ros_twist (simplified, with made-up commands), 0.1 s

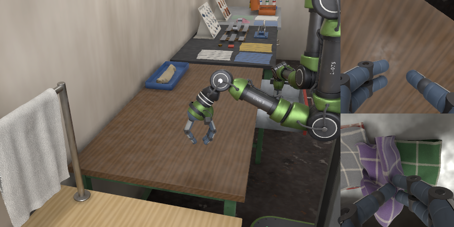R 175 -589 796, 0 -16 -99, 0 99 -16, 0, tips 0 -10 145, 12 3 147, -12 3 147. L 442 224 963, 0 0 -100, 91 42 0, 22, tips 0 20 145, 12 -19 146, -12 -19 147. Base. Camera 224 1233 1585, 28 -85 -45, -96 -30 -3

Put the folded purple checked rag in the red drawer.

right_twist: {linear: {x: 0.006, y: 0.066, z: -0.068}, angular: {x: -0.07, y: -0.01, z: -0.02}}
right_gripper: {position: 0.000}
right_thumb: {thumb_x: 0.000, thumb_y: 0.000, thumb_z: 0.000}
right_index: {index_x: 0.000, index_y: 0.000, index_z: 0.000}
right_middle: {middle_x: 0.000, middle_y: 0.000, middle_z: 0.000}
left_twist: {linear: {x: 0.000, y: 0.000, z: 0.000}, angular: {x: 0.00, y: 0.00, z: 0.00}}
left_gripper: {position: 0.022}
left_thumb: {thumb_x: 0.000, thumb_y: 0.000, thumb_z: 0.000}
left_index: {index_x: 0.000, index_y: 0.000, index_z: 0.000}
left_middle: {middle_x: 0.000, middle_y: 0.000, middle_z: 0.000}
cmd_vel: {linear: {x: 0.000, y: 0.000}, angular: {z: 0.00}}
